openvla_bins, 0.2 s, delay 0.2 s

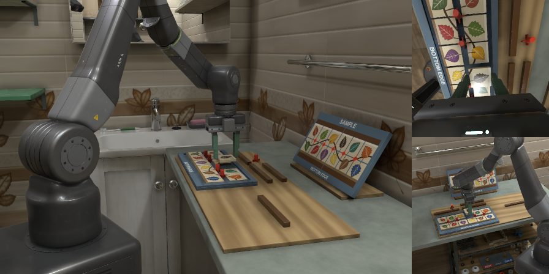R 59 51 1157, 2 97 22, 98 -7 20, 50. Base. Camera 1215, -1 -98 -22

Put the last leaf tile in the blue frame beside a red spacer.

128 136 130 128 128 128 113 128 128 128
